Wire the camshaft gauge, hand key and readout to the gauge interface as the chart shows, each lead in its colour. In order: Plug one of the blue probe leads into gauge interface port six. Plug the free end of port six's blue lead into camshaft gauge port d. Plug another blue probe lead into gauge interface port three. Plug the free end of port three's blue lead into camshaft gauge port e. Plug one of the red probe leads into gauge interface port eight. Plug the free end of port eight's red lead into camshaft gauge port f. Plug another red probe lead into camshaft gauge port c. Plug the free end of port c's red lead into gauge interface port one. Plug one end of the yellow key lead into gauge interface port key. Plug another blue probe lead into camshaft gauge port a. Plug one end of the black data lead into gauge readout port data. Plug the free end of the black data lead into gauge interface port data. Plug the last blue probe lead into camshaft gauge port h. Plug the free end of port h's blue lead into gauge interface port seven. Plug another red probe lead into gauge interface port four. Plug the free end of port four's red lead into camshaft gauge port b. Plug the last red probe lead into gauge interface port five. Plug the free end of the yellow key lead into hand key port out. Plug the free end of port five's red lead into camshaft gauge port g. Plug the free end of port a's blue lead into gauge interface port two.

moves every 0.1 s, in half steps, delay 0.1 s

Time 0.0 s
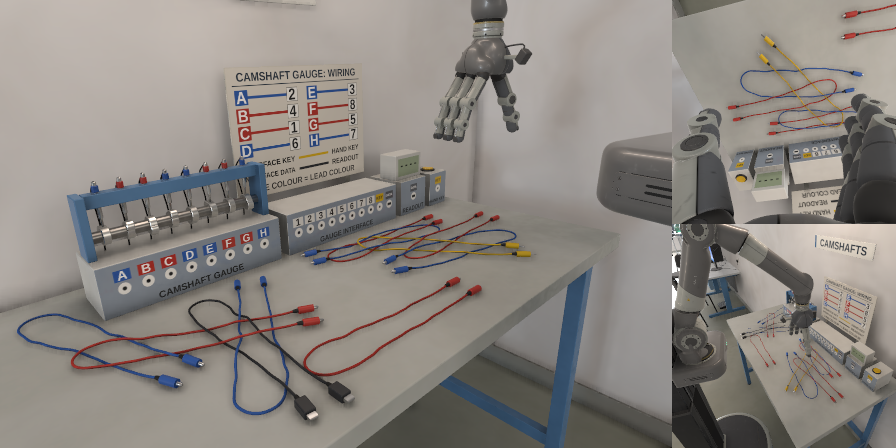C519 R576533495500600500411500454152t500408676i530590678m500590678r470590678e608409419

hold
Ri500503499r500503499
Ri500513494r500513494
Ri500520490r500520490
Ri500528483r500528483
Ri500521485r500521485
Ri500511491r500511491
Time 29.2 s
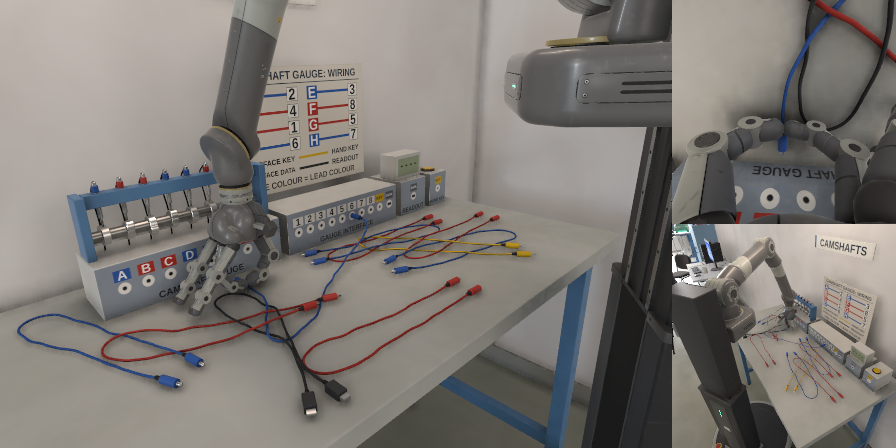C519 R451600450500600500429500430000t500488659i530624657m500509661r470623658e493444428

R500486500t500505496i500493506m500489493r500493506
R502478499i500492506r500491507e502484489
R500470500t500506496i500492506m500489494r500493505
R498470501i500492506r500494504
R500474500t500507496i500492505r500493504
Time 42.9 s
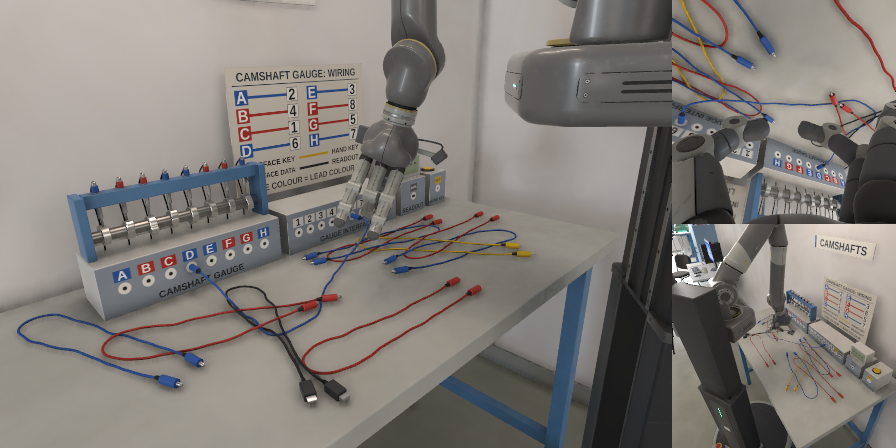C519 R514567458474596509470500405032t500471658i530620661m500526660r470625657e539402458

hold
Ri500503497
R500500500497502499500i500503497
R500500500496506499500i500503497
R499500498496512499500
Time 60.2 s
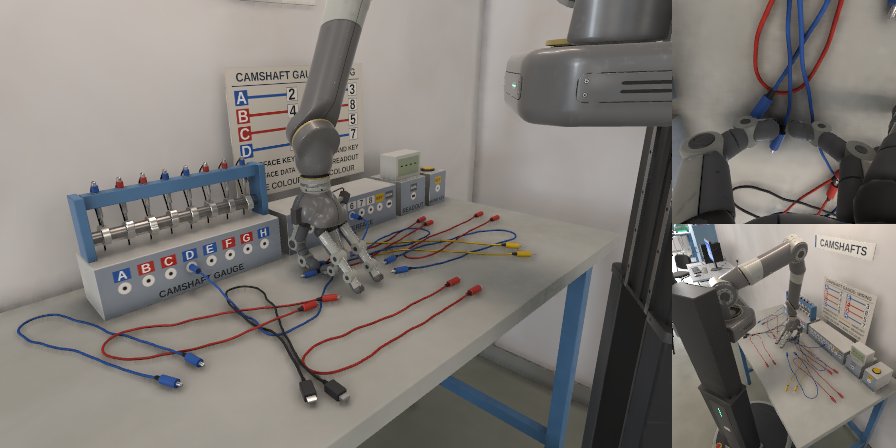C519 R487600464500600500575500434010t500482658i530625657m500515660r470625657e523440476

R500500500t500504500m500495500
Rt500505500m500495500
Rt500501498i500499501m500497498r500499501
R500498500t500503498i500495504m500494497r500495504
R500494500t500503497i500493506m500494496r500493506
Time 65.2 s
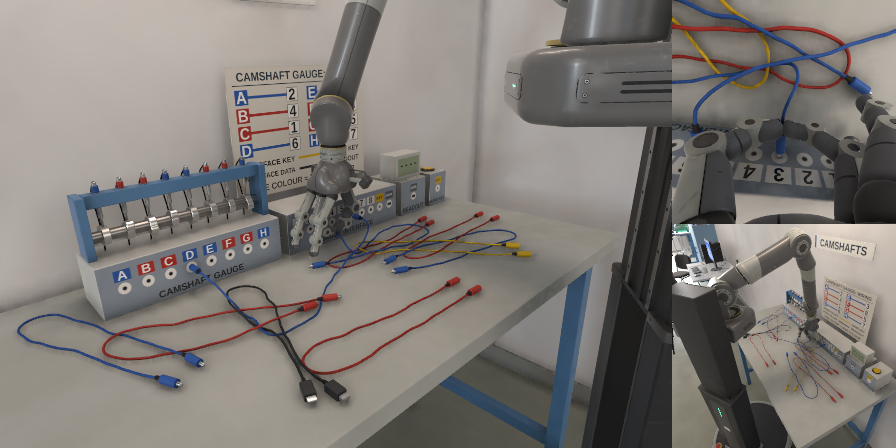C519 R494591497497600503432501427000t500487658i530595676m500508660r470595676e535432482

R493486498
hold
hold
hold
hold
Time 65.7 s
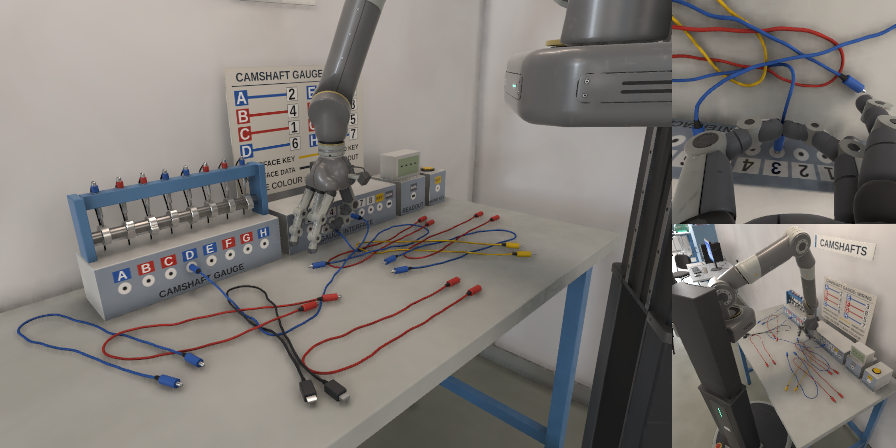C519 R494589496498600503432501427000t500486659i530595676m500508660r470595676e536431481

R494496506
R491496511
R487496517
R483498518501500502500
R481498519
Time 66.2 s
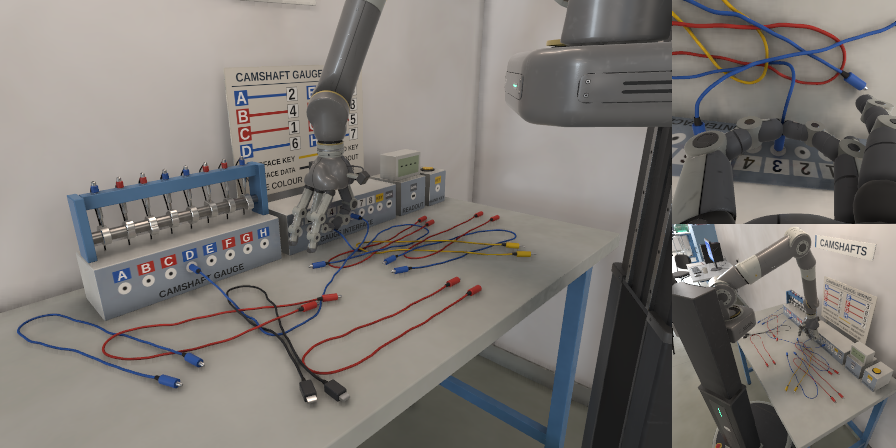C519 R493589497498600503432501427000t500486659i530595676m500508660r470595676e536431482

R482496521
R486496515
R487496513
R492496509
R497496503
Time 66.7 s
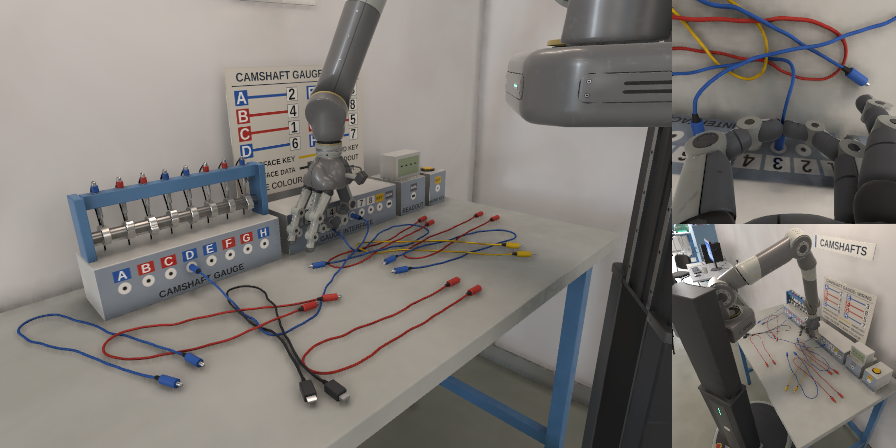C519 R492589498498600502431500427000t500486659i530595676m500508660r470595676e536432483

R500496500
R503496497
R503496497
hold
R503498497
hold
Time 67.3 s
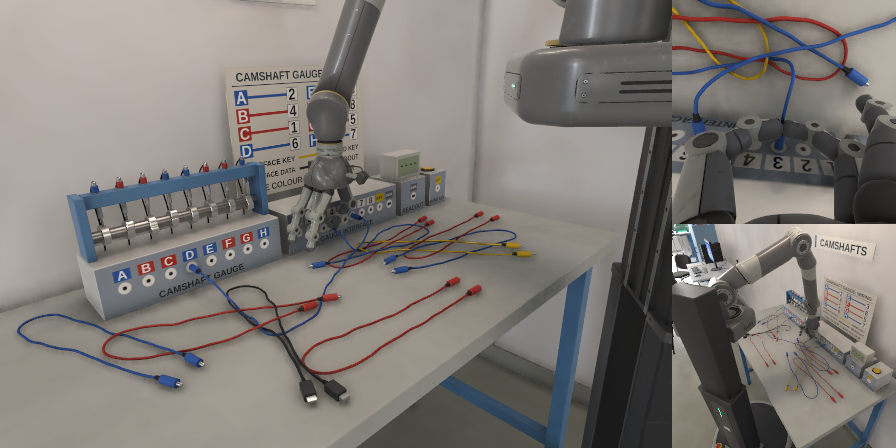C519 R492589498497600503432500427000t500486659i530595676m500508660r470595676e536431482

Rt500508495
Rt500504496i500508497m500494495r500507496
R501498497t500498499i500516491m500504499r500517491
Rt500493500i500522487m500510500r500522486
R503496497t500492501i500519487m500512501r500519487
R503492497t500494500i500513490m500508501r500515489
R503486497i500509493
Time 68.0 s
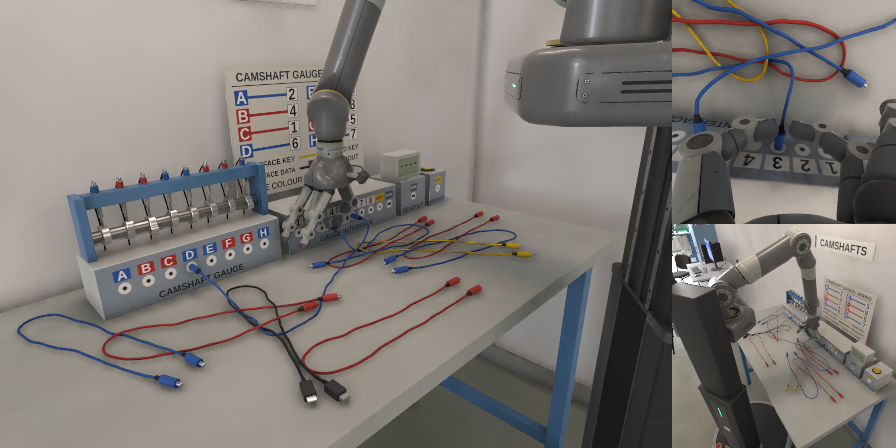C519 R493588498497600503432500427014t500480659i530618662m500517660r470618662e536431482

R508470491
R513456483500494500500
R514456466499466498500
R510468450499436496500
R495486442496422495500
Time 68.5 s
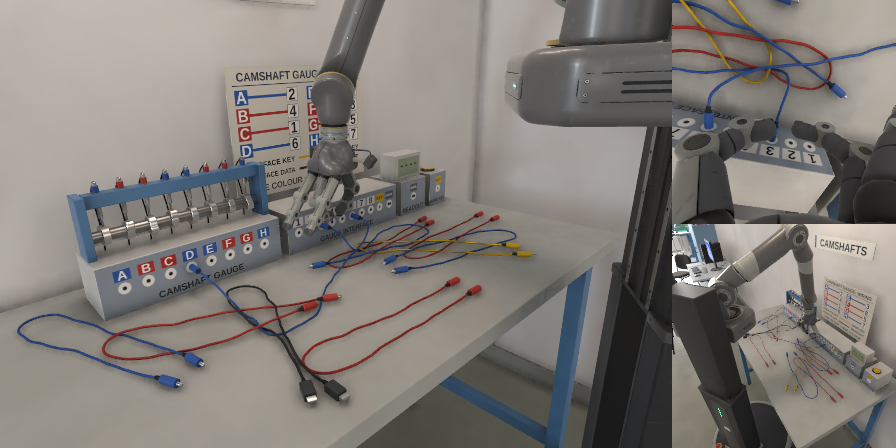C519 R495579492497600503446501416017t500479658i530625657m500519660r470624657e540423479

R481500443498420494500
R474514443499422496500
R472520444499428496500
R478524453499454498500
R483524463500482500500
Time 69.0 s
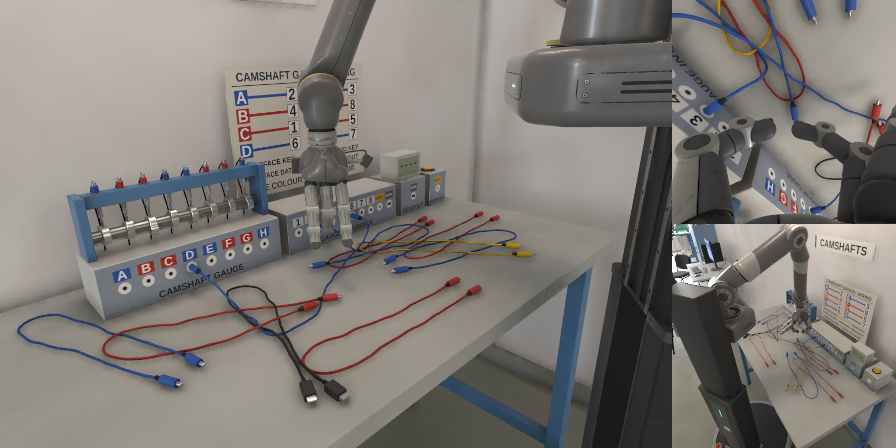C519 R490581476500600500515500401017t500479658i530625657m500519660r470624657e537424478

R489514480
R496504493
hold
hold
R495526498500492500500t500499500m500501500e493526511
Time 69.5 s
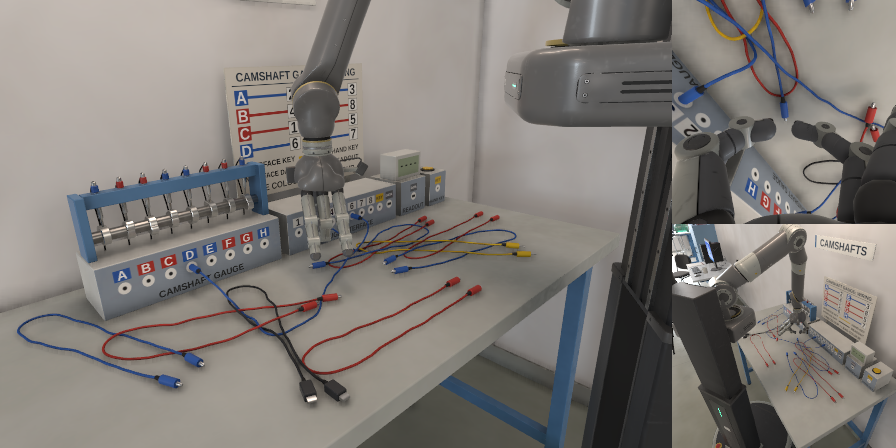C519 R488584473500600500518500402017t500479658i530625657m500519660r470624657e532426476

R492550494500482500500e479546512
R492556496500480500500e472548505
R493548498500484500500
R496536499500490500500
R498526501
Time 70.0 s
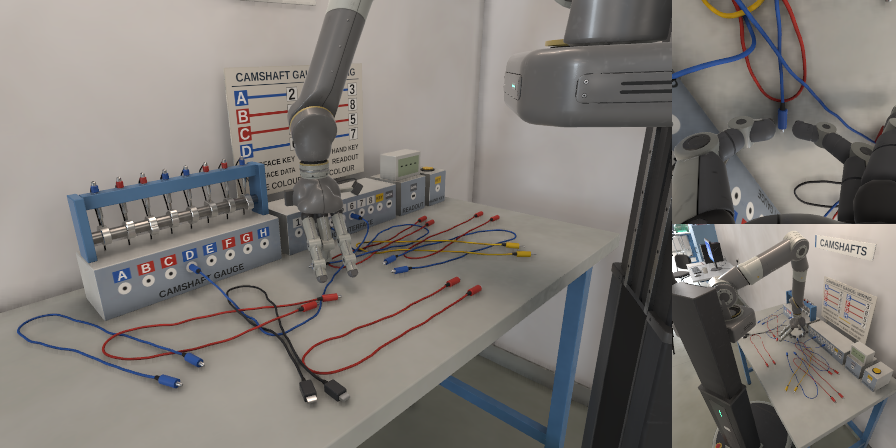C519 R487595472501600500531500405019t500478658i530625657m500520660r470624657e528436478

R499520498
R499514498
R500506500
hold
hold
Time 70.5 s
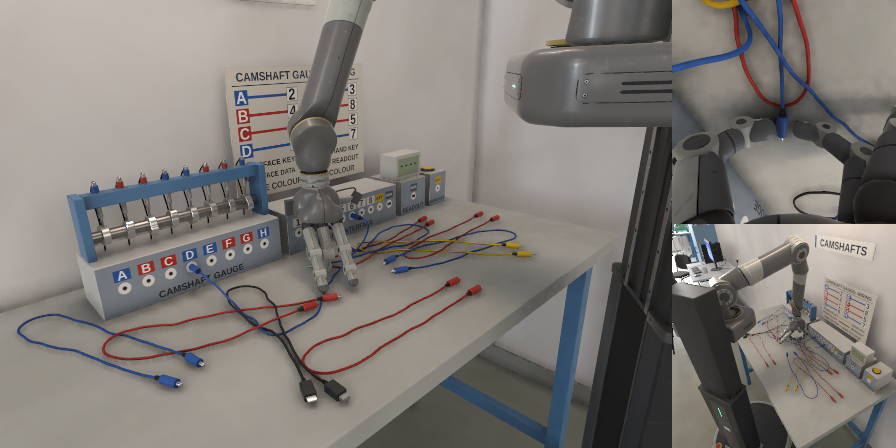C519 R486600472500600500533500405019t500478658i530625657m500520660r470624657e525440478

R500500500
hold
Rt500505500m500495500
R500502500
Rt500505500m500495500
Rt500504500m500495500
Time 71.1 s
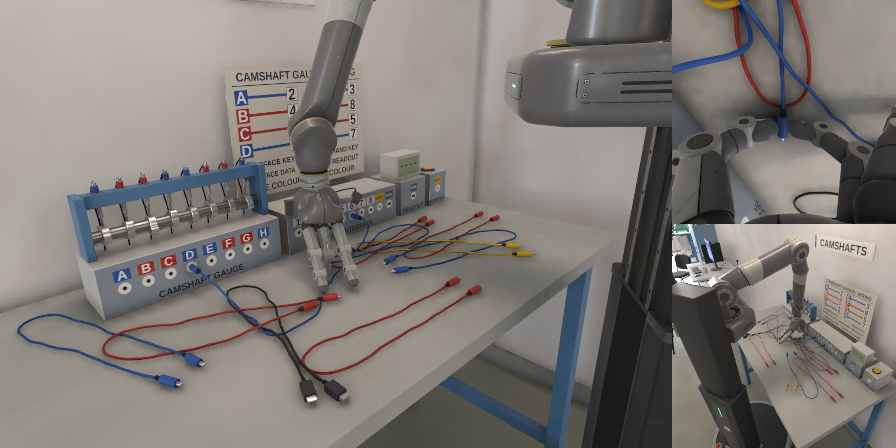C519 R486600472500600500533500405011t500482658i530625657m500516660r470624657e525440478

Rt500503500m500495500
Rt500503500m500495500
Rt500501498i500498501m500495497r500498502
Ri500497503r500496504
Rt500503498i500497503m500494497
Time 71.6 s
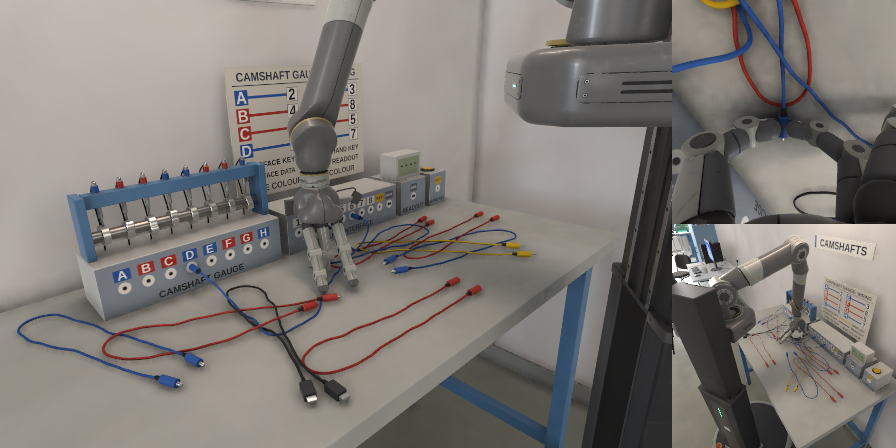C519 R486600472500600500533500405006t500484658i530624658m500513661r470624657e525440478

R500500500t500504499i500499501
R500496500i500499501m500494498r500498502
R500492500
R500486500t500505497i500498502m500492496r500497502
R500476500
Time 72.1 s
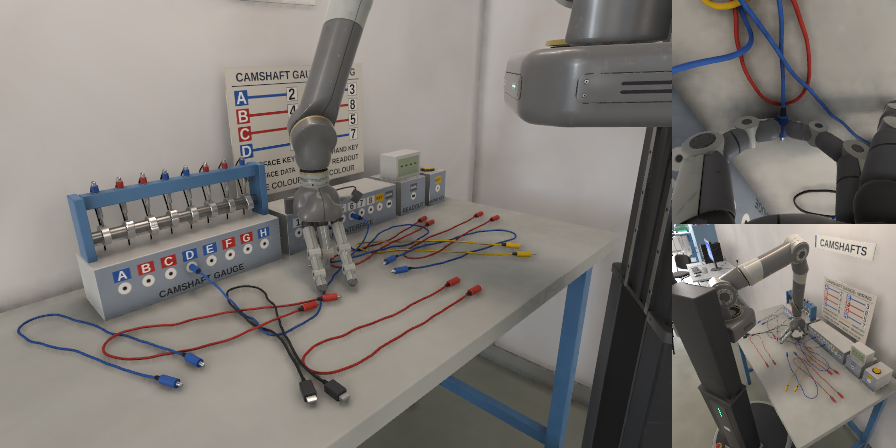C519 R486599472500600500533500405005t500484658i530620661m500512660r470620661e526440478

R500470500500498500500t500506497i500497502m500490495r500498501
R500470500
R502476499t500507496i500497502m500489494r500503498
R500486500t500508495i500494504m500488493r500503497
Rt500509495i500493505m500487493r500503498
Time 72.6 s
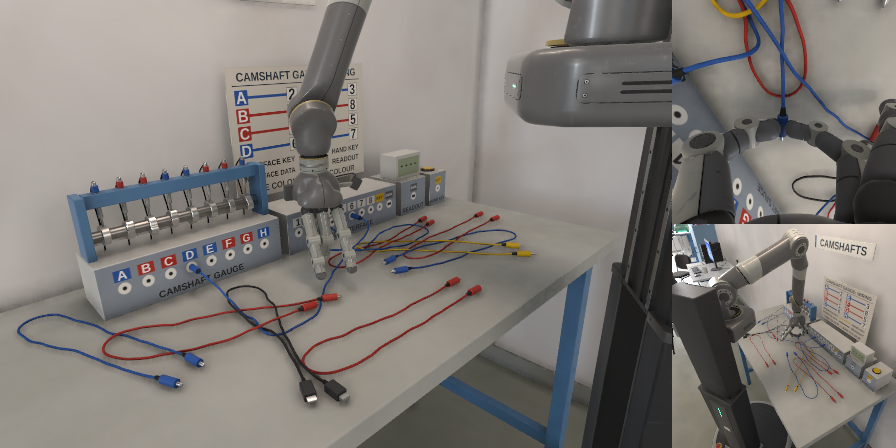C519 R486592472500600500533500406004t500484658i530615665m500511660r470612667e529434478

Ri500493504m500487492
Rt500510495i500494504m500486492r500496503
Rt500510494i500495503m500485491r500498502
Ri500495503r500498501
Rt500511494i500496502m500483490
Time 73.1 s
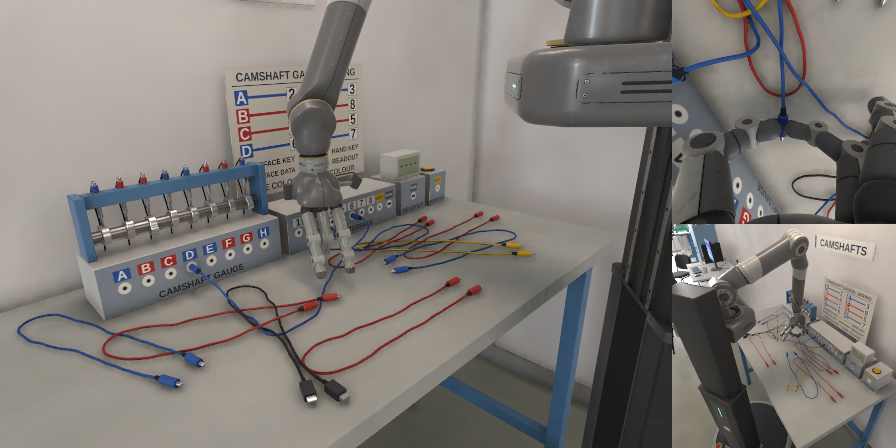C519 R486592472500600500533500406004t500484659i530606671m500511661r470612668e529434478

Rt500511493i500496502m500483489r500499500
Rt500512493i500496502m500482489r500502499
R506496485i500496502m500481488r500503498
R512490466t500513492i500496502r500503498
R495488447i500496502
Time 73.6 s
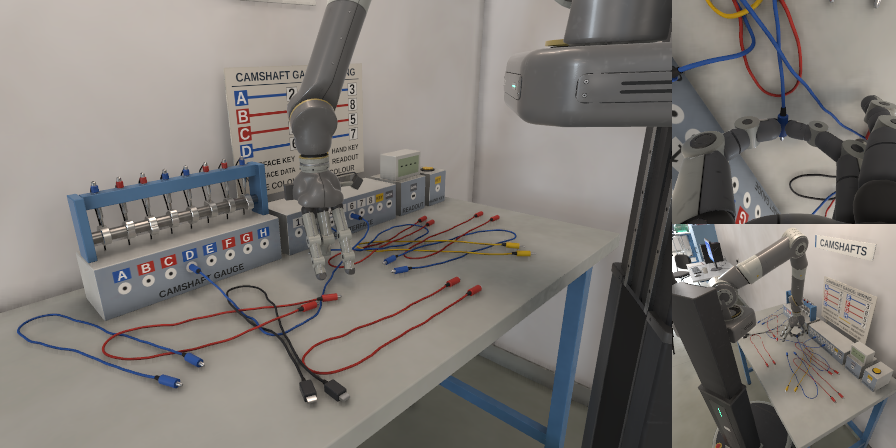C519 R487592471500600500533500406004t500484659i530600674m500512661r470607671e528433477

R465492429
R443500425
R433508428i500498501m500480487r500501499
R437516439
R448522452
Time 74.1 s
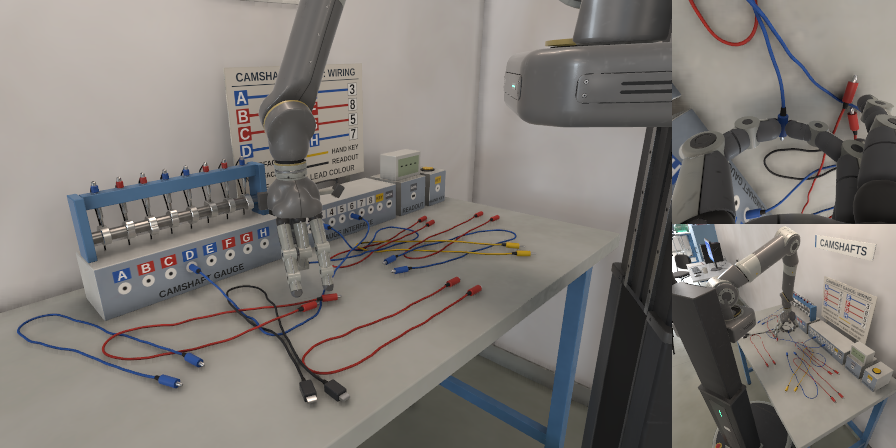C519 R475591451501600500533500406004t500484659i530596676m500512661r470605672e518433467

R464528468
R482530483
R494526494
R496520501
R499514498
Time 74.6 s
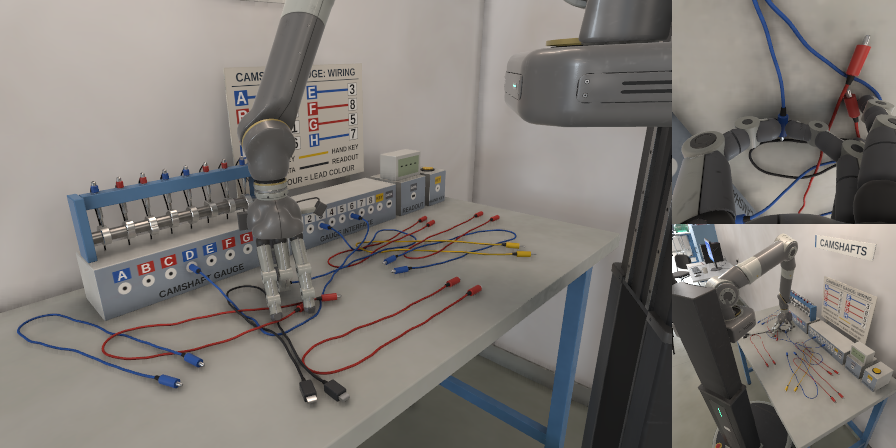C519 R468598445501600499534499406004t500484659i530597676m500512661r470604673e510441463

hold
hold
hold
R499508498
hold
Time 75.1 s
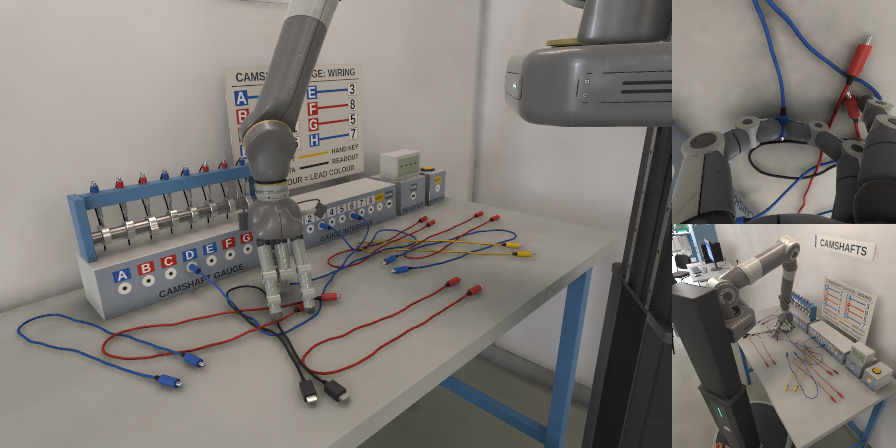C519 R468598445501600497534497406004t500484659i530596676m500512661r470604673e512442465

Rm500480488r500506496
Rt500509494i500505497m500486491
R499506498t500502497i500513493m500497496r500513491
R499504498t500497499i500519488m500505499r500519485
R499500498t500496500i500517489m500506500
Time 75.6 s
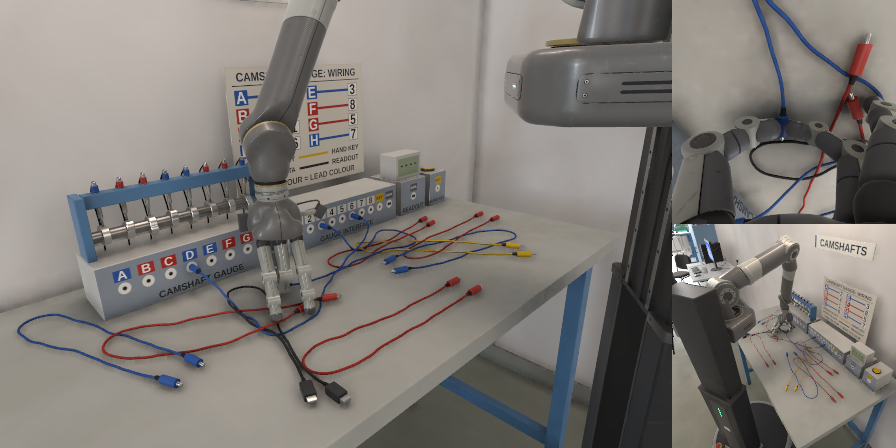C519 R468599445501600498533497406005t500484658i530605671m500512660r470612668e511442465

R500490500t500495500i500515489m500507501
R501482502t500497500i500510492m500503500e506482498
R501470502t500499500i500507495m500501500e511476502
R500458500e516470503
R500444500
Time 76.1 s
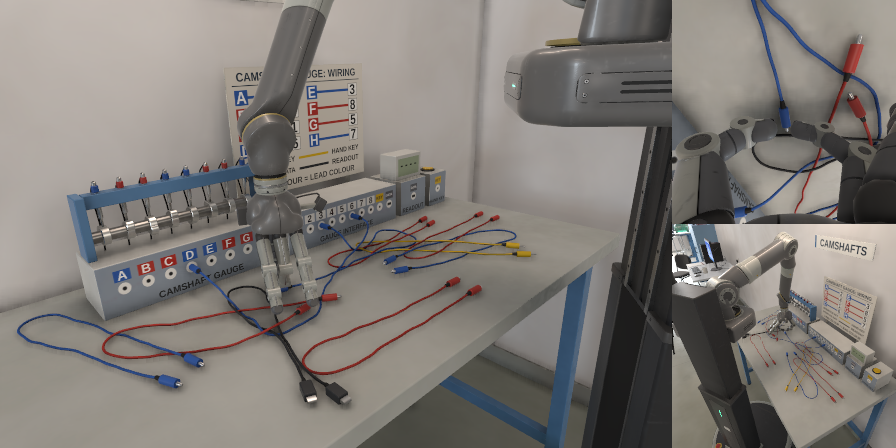C519 R468594445500600500533500406015t500480658i530624658m500518660r470623659e511439463

R502440499
R509460501
R513486500
R508500499
hold
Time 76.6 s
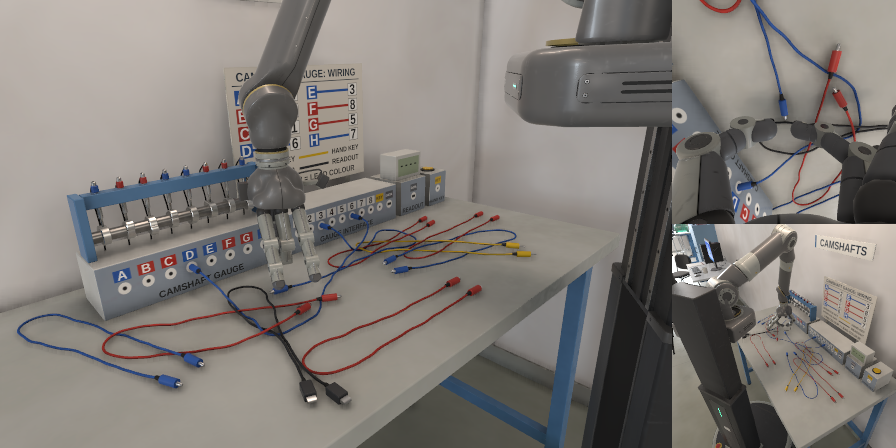C519 R470584445500600500533500406015t500480658i530625657m500518660r470623659e516429463

hold
hold
R508524506t500499500m500501500
R516550509500498500500
R516556509500496500500
R511546509500496500500
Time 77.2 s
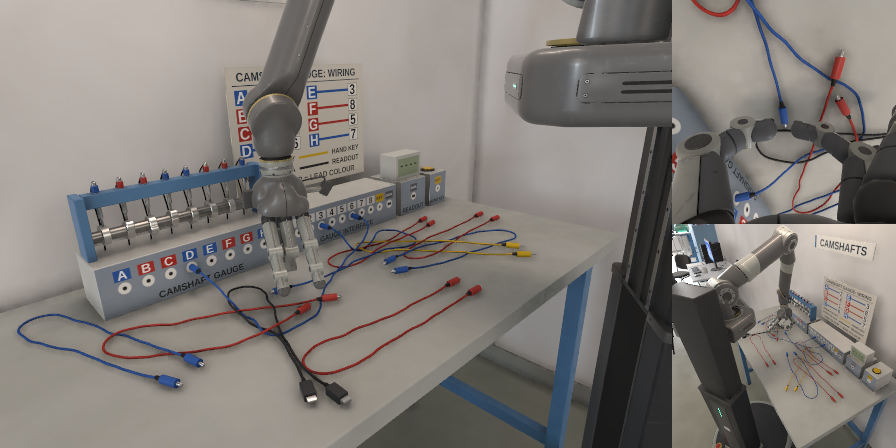C519 R472589446501600500534500406016t500480658i530625657m500518660r470623659e515433464

R508536506
R505528502
R503520501
R500514500
R500508500
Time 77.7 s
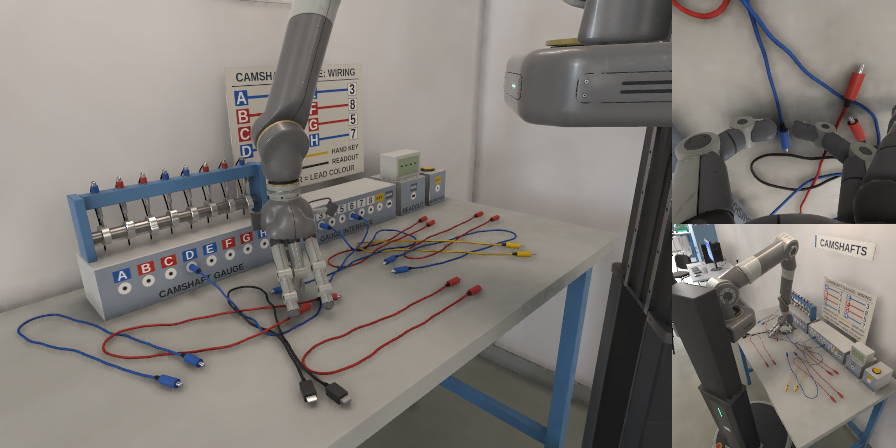C519 R474599447501600500536500407016t500479658i530625657m500519660r470623659e511440464

hold
hold
hold
R500500500t500505500m500495500r500502498
R500502500
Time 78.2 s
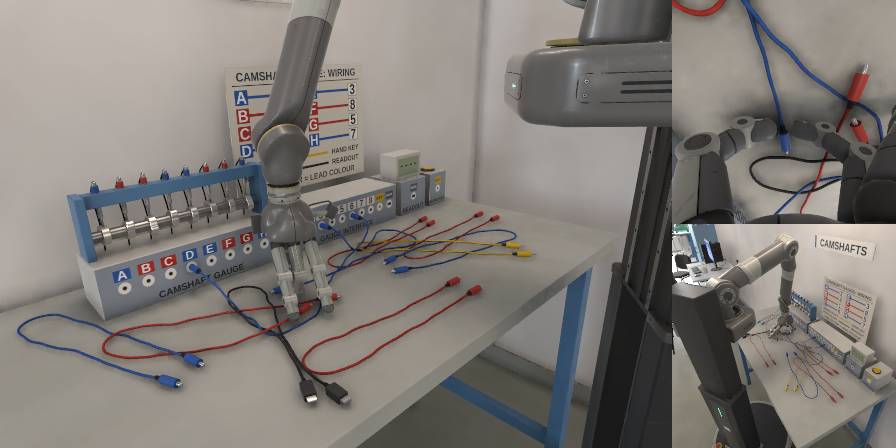C519 R474600447501600500536500407016t500479658i530625657m500519660r470623659e511441463

Rt500505500m500495500
R497500499t500504500m500495500
Rt500503500m500495500
R502500499t500503500m500495500
R503498501t500504500m500495500
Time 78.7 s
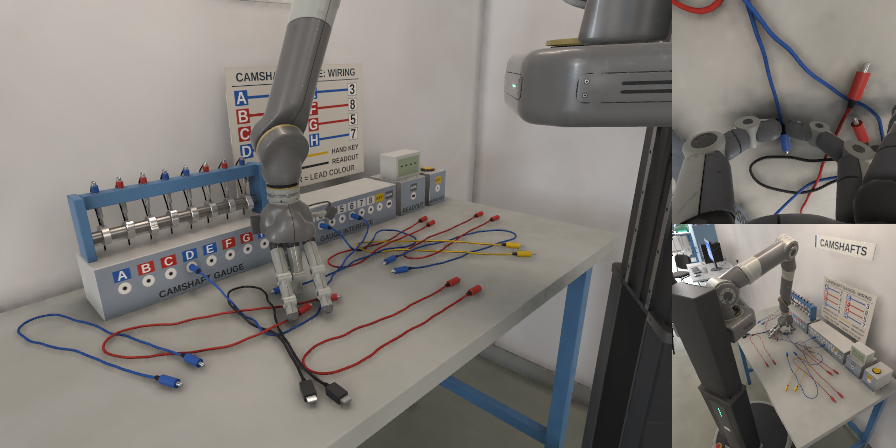C519 R473600447501600500536500407003t500485658i530625657m500511660r470623659e511441463

R501496502t500504500m500495500
R500492500t500500499m500499499
R500486500t500503497i500498502m500494496r500501499
R500478500t500506496i500493506m500490494r500497502
R500472500t500508496i500493506m500487493r500493506
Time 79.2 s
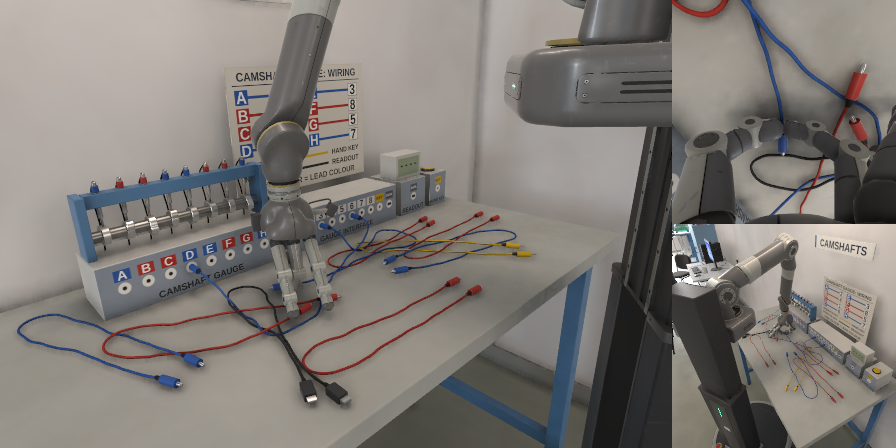C519 R474598447501600500536500407000t500487658i530624657m500508660r470622659e511439463

R500470500i500492506r500492506
R502474499i500492506r500494504
R500484500t500508495i500492506r500495504
Ri500492505r500493505
Ri500492505r500493505
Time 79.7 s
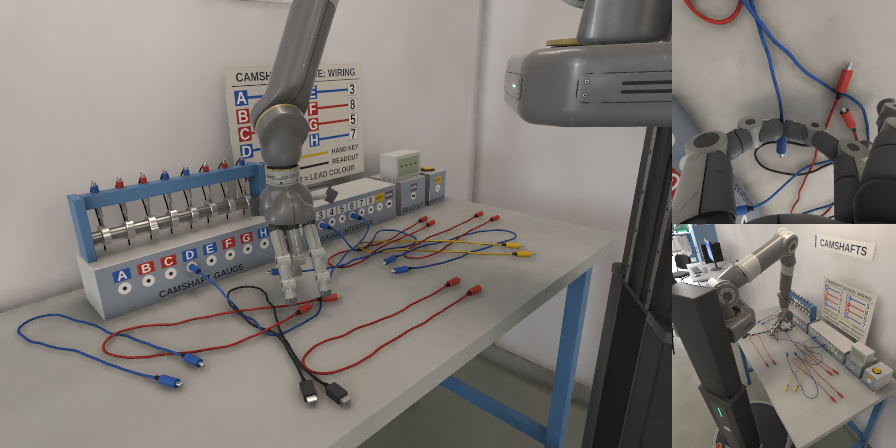C519 R474592447500600500536500407000t500487658i530613667m500508661r470611668e514434464

Ri500492505r500497502
R499494498i500492505r500501499
R493470498i500492504
R483444499
R466428495500506500500
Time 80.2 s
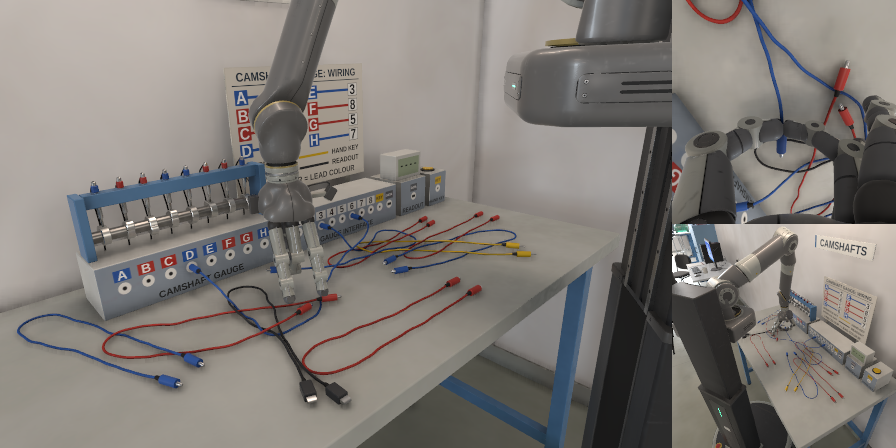C519 R473589447500600500536500407000t500487658i530600674m500508661r470604673e515432464

R451428485499518498500i500496501e515472495
R445460483499544496500e492498490
R447498482498568494500e473520482
R456522483497580492500e464534481
R461528486498582494500e467536484
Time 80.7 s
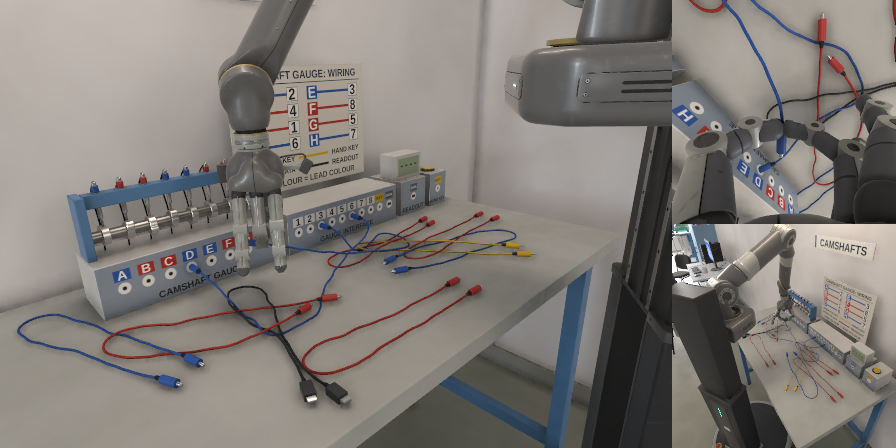C519 R463576444502600499512499401000t500487658i530594676m500508661r470603673e516428461

R461530492497582497500
R461532497495576498500
R458534506497558497500
R455536517497538499500
R465528521498518501500
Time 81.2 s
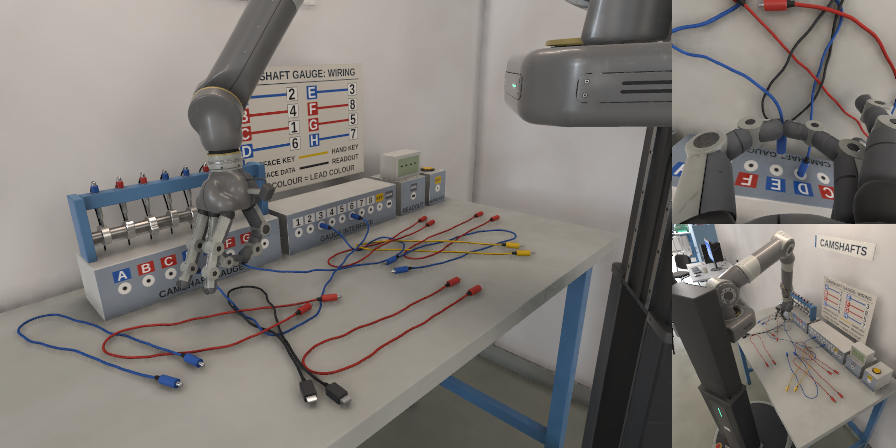C519 R450585442505600493438498422000t500487658i530594676m500508661r470603673e508439458

R477518520
R489508512
R498502505
R500498500501500502500
R500498500
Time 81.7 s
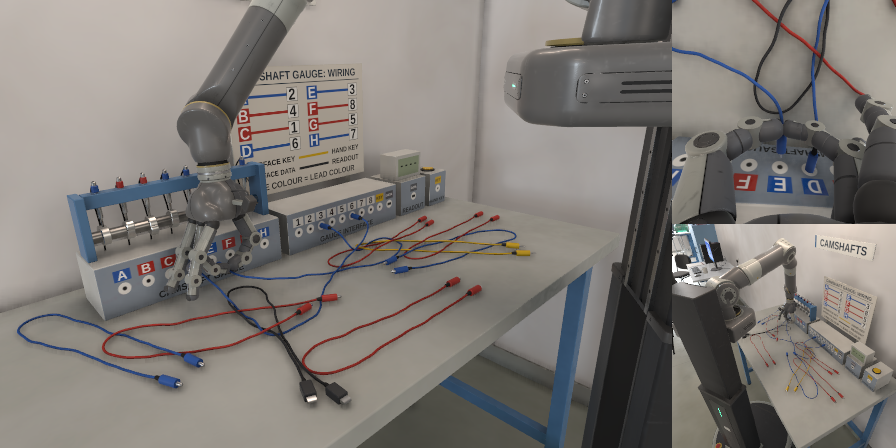C519 R444590446504600492432497427000t500487658i530594676m500508661r470603673e506446459

hold
hold
hold
R501500502
R494502508
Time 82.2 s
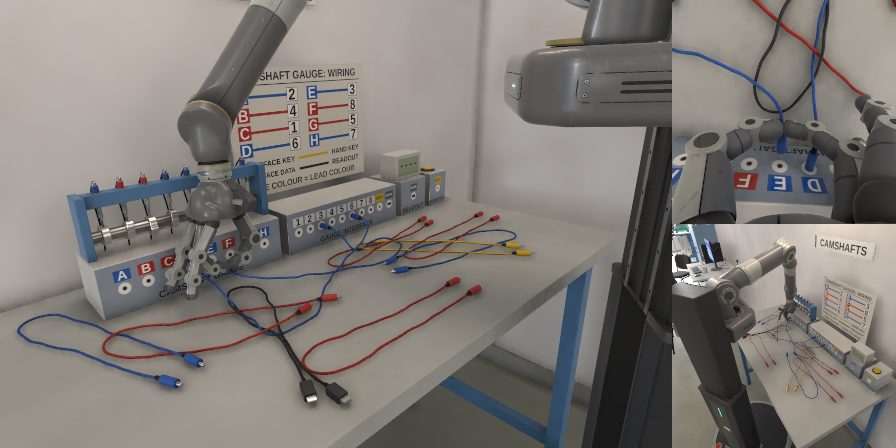C519 R444590446504600492431497427000t500487658i530594676m500508661r470603673e506446459

R488502515
R487502513
R490500508
R494500506
R494500506
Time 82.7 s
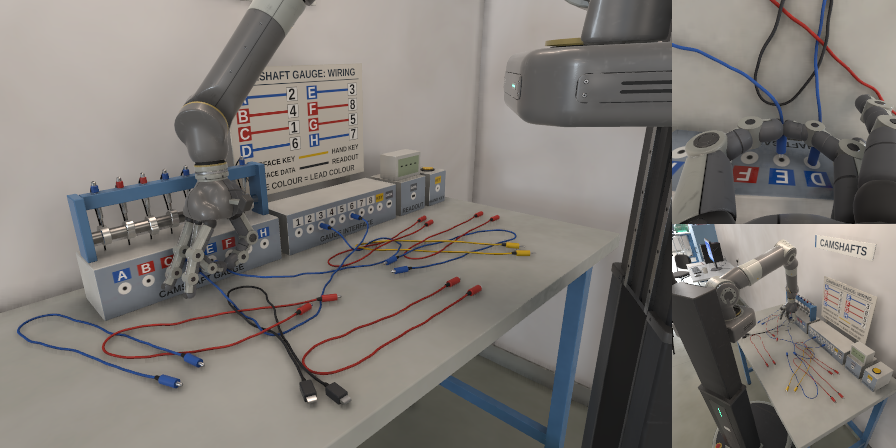C519 R442590449504600492431497427000t500487658i530594676m500508661r470603673e506448460

R496500506
R495500504
R494498502
R492496501
R492494501
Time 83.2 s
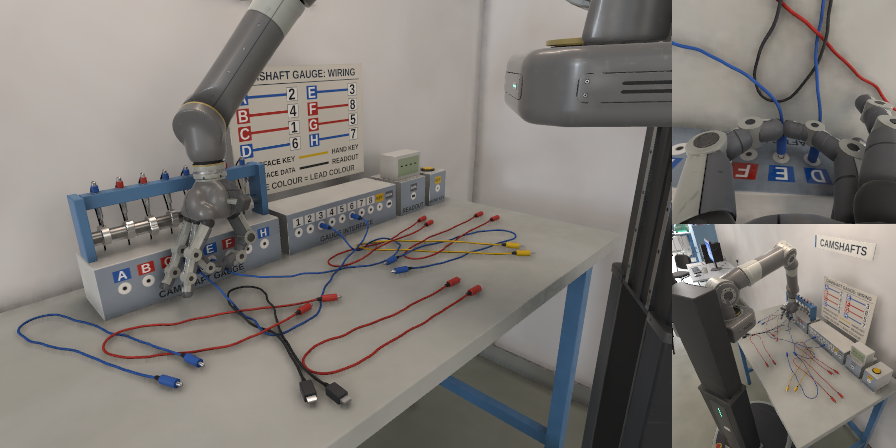C519 R441590449504600492431497427000t500487658i530594676m500508661r470603673e505449460

R490494501
hold
hold
hold
R492496503506500506500
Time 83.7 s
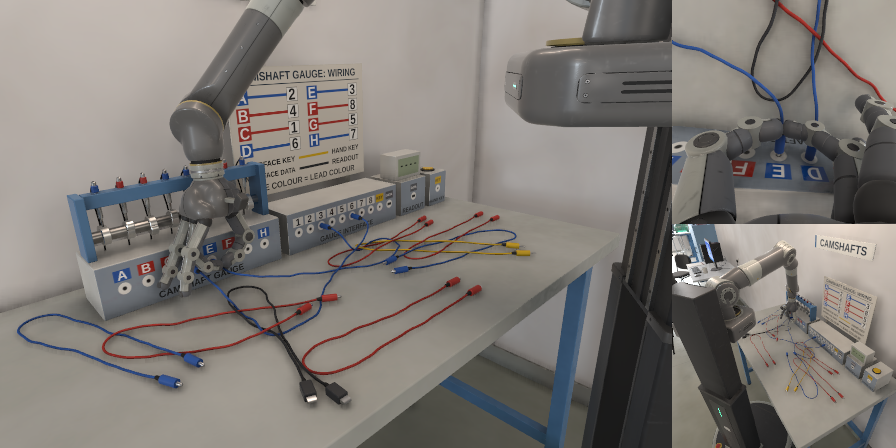C519 R440590449504600492431497427000t500487659i530594676m500508661r470603673e505449459

R492494503511500513500
R493494504513500514500
R492496507510498511500
R487496513506498506500
R483494518
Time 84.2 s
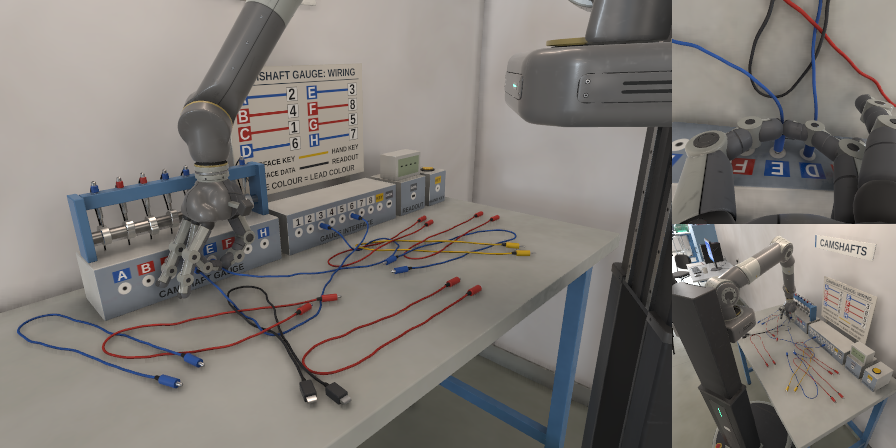C519 R440590449496600499431497427000t500487659i530594676m500508661r470603673e504444455

R482494521
R480494522
hold
R486496513
R491496510
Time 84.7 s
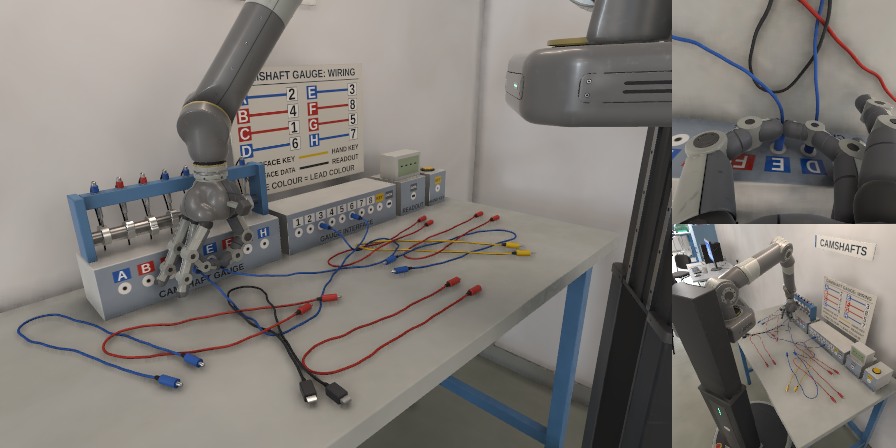C519 R439589450496600500431497427000t500487659i530594676m500508661r470603673e504444455

R495496504
R500496500
R501496497
R501496497
hold
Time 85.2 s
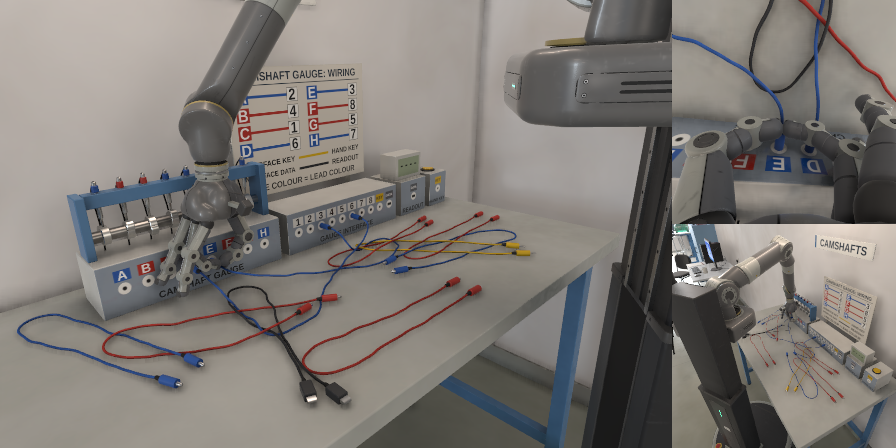C519 R439589450495600500431497427000t500487659i530594676m500508661r470603673e504443455

hold
Rt500507495i500503499m500490493r500504498
R499498498t500499498i500513494m500500497r500508495
Rt500490499i500522488m500512499r500515489
R501496497t500487501i500521487m500517500r500511492
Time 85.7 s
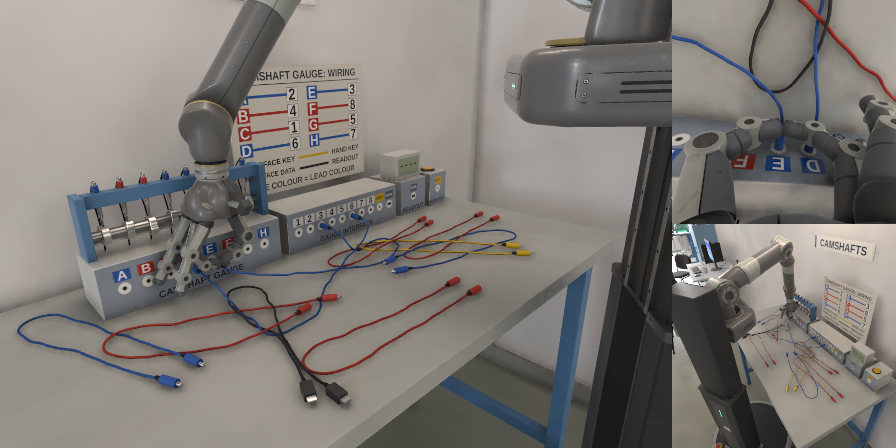C519 R439589450495600500432497427000t500486659i530602673m500508660r470608670e504443455

R502492499t500487500i500516489r500507494
R506488498t500493500i500511491r500509493
R514478485t500497499r500508493
R528468469
R549470445
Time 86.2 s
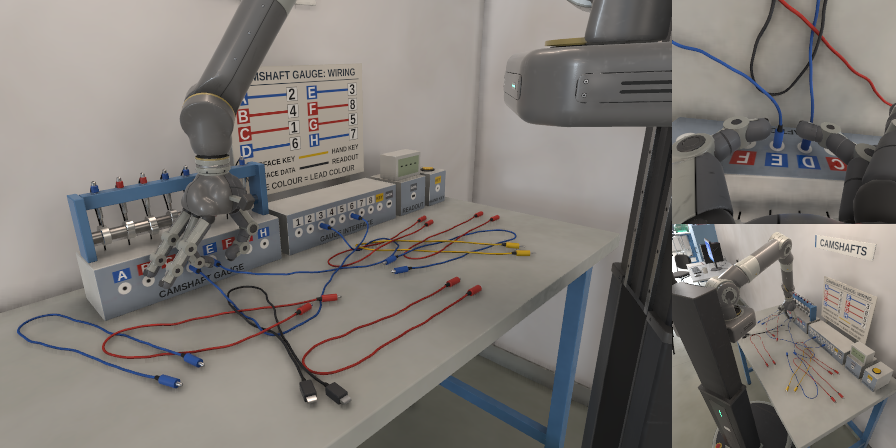C519 R440586448495600501432497427028t500473658i530623658m500524660r470622659e505439454

R565478429
R570482421
R573484422
R580486430499502498500
R588486449499506498500
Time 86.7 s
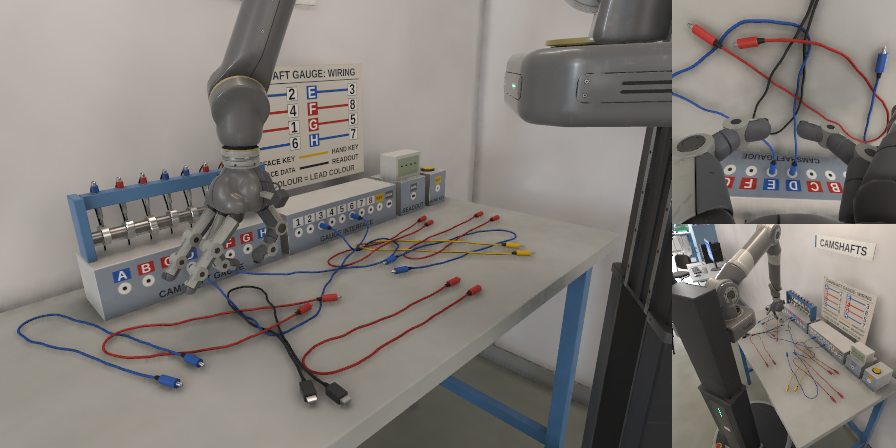C519 R457580430494600501432496427029t500473658i530625657m500525660r470624657e507424441

R595488482499522498500
R596490516499540498500
R585492539499558498500
R571494552499572498500
R554496558499578498500
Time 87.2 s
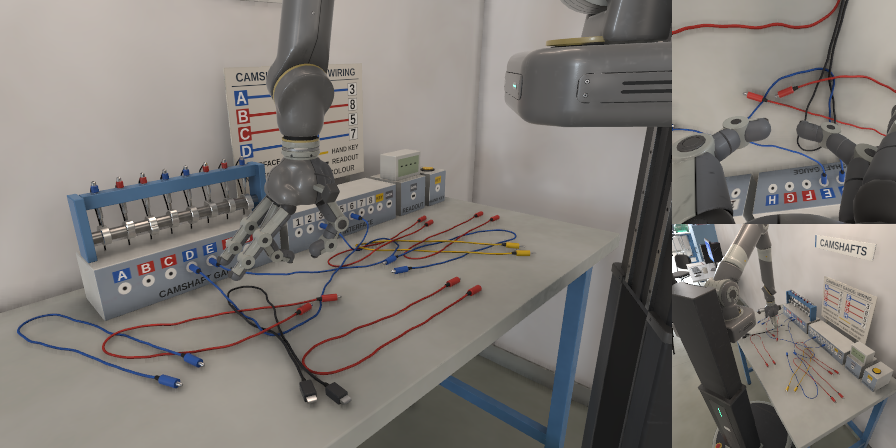C519 R483576429495600502410496457029t500473658i530625657m500525660r470624657e510412428

R543496559499580496500
R536496562499580498500
R535496564499578498500
R537496565499578498500
R539496565500578500500
